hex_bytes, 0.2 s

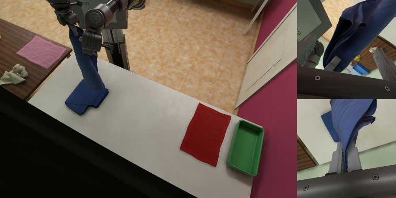R -395 630 724, 0 100 0, 82 0 -57, 6. L -293 630 647, -32 69 65, -46 49 -74, 106. Base. Camera 1272, 1 89 45, 100 -1 0

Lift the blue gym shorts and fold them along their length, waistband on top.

800800800800800800F4380080080080080080009B800800800
